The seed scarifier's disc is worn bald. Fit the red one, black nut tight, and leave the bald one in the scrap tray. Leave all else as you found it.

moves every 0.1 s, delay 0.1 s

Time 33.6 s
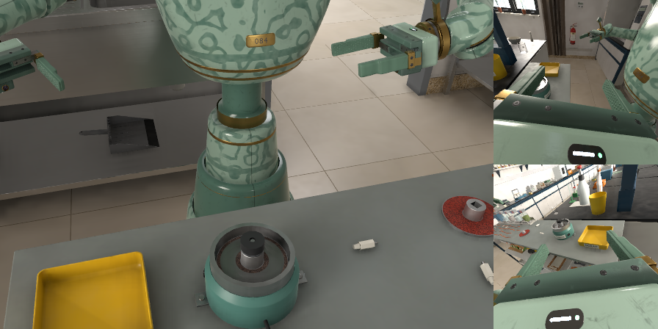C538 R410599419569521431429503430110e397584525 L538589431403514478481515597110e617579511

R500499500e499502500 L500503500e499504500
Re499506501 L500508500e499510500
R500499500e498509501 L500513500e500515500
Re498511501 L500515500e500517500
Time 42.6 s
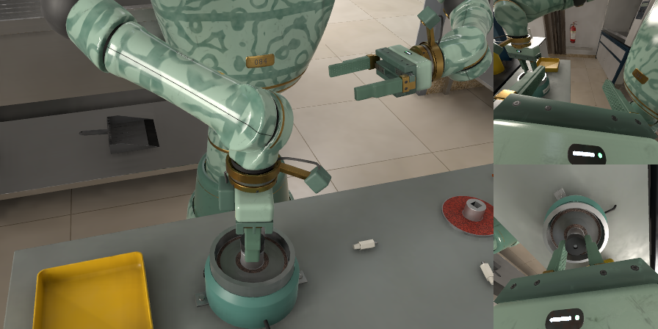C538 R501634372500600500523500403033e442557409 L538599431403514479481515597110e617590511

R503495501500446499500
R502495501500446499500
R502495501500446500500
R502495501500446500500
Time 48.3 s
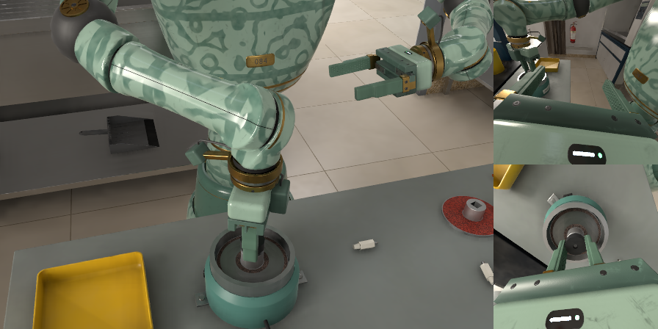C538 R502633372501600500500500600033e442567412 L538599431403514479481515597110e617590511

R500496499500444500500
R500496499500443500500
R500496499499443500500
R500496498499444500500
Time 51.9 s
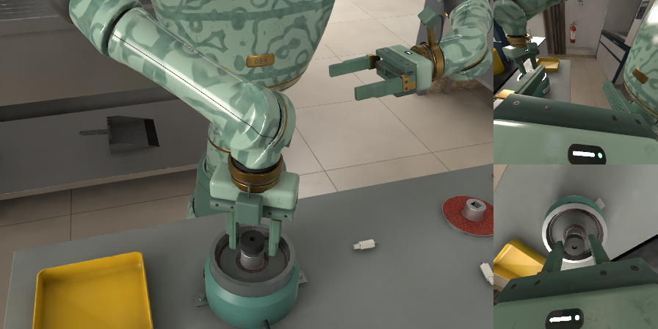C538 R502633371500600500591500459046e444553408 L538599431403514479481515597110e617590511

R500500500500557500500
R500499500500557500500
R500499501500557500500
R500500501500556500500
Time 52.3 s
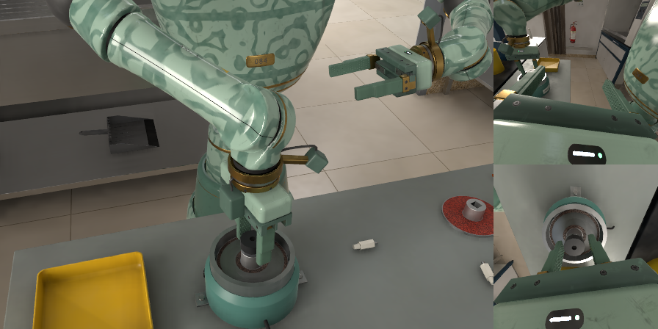C538 R502633371500600500531500405046e444554408 L538599431403514479481515597110e617590511

R500500501499556500500
R500500500499556500500
R500499500500557500500
R500499500500557500500
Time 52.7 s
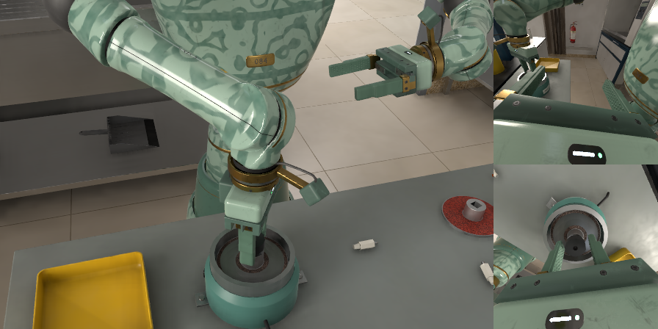C538 R502633371500600500451500413046e443557409 L538599431403514479481515597110e617590511

R500499501500556500500
R500500501500556500500
R499500501500556500500
R500500500500557500500
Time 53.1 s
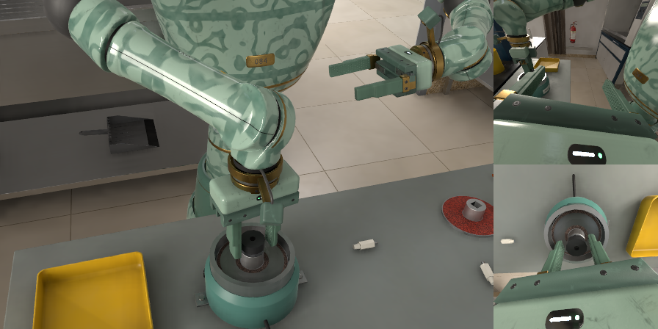C538 R502633371501600500403501476046e443559409 L538599431403514479481515597110e617590511

R500500500500557500500
R500500501500557500500
R500499500500556500500e499510503
R500499501500556500500
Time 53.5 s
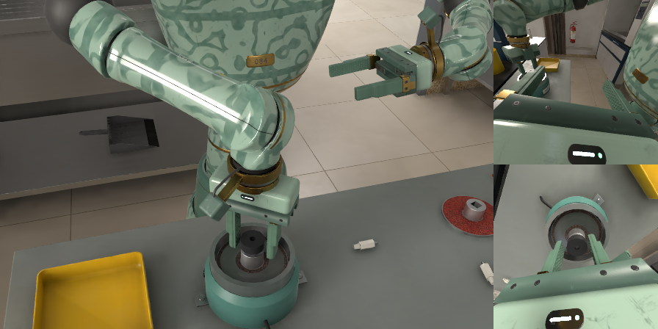C538 R502633371501600500417501555046e442562410 L538599431403514479481515597110e617590511

R500500501500557501500
R499500500500557501500
R500500500500557500500
R500500501500556500500
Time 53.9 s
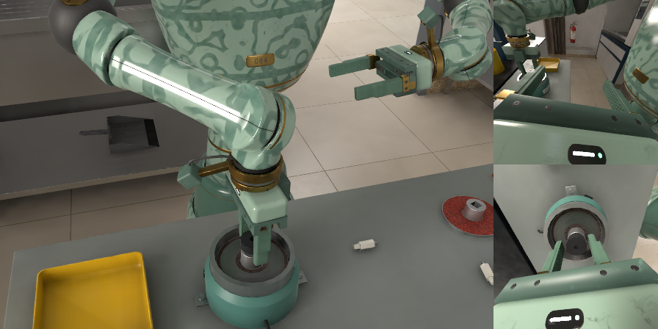C538 R502633371500600500485500599046e442566412 L538599431403514479481515597110e617590511

R500499501500556500500
R500499501500553500500
R500499500500533500500
R500500500500513500500
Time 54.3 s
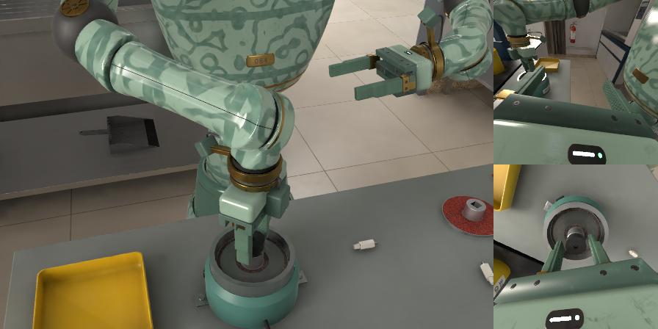C538 R502633371501600500558499582046e442569413 L538599431403514479481515597110e617590511

hold
R500500501500500500460
R500499501500499500460
R500499500499499500466
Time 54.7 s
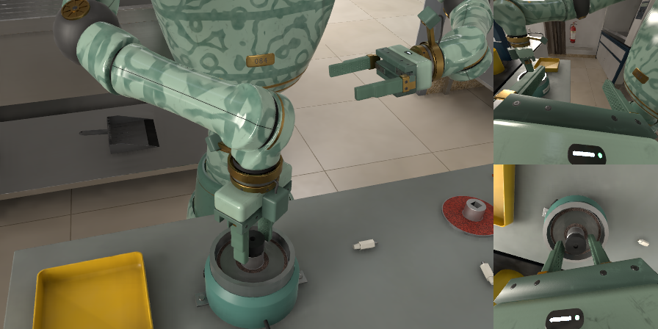C538 R502633371501600500562499579033e442569413 L538599431403514479481515597110e617590511

hold
R500499500500499500500
R500497500500493500500
R500495500500484500500
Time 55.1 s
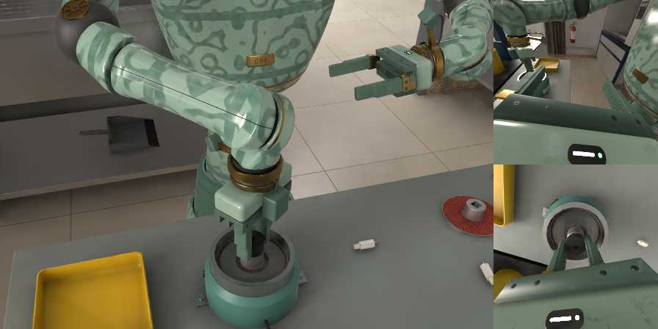C538 R502633371501600500560499580033e442569413 L538599431403514479481515597110e617590511

R500495500500467500500
R500495500500452500500
R499495500500444500500
R499495499500444500500
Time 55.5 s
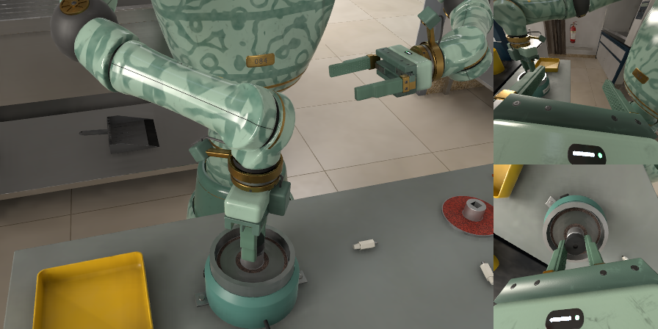C538 R502633372501600500511500599033e442566412 L538599431403514479481515597110e617590511

R499495499500444500500
R499495499499443500500
R499495498499443500500
R500495498499443500500
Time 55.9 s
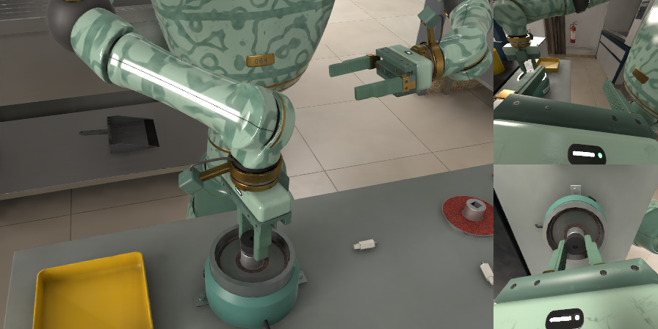C538 R502633372501600501434500575033e442562410 L538599431403514478481515597110e617590511

R500495498499443500500
R500495497499443500500
R500495497499443500500
R501495497499443499500
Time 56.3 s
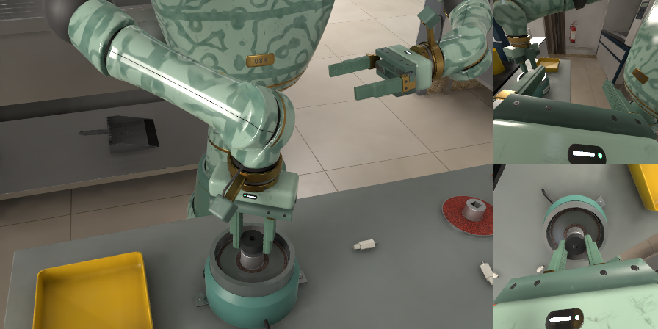C538 R501633372500600501400500504033e442559409 L538599431403514479481515597110e617590511

R501495497500443499500
R501495497500443499500
R502495497499443499500
R502495498499443499500e500495499
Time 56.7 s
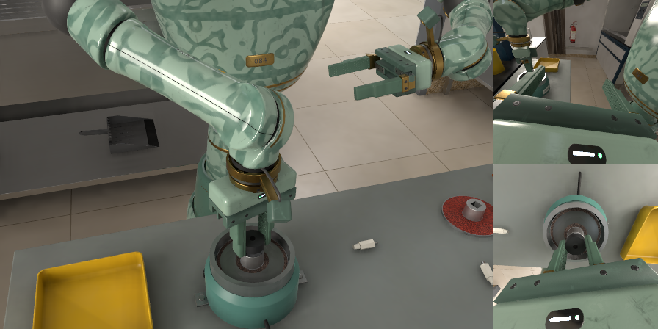C538 R501633372500600501430501429033e443556409 L538599431403514479481515597110e617590511

R502495498499443499500
R502495498499443499500
R502495498499442499500
R502496499499443499500
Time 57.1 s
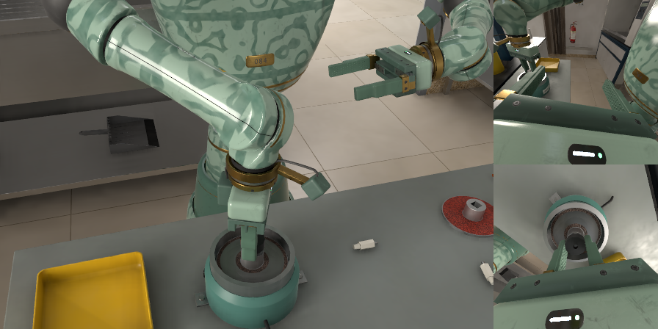C538 R501633372500600501505501400033e443554408 L538599431403514479481515597110e617590511

R502496499499443499500
R502496499500443499500
R502496499500443499500
R502496500499443499500
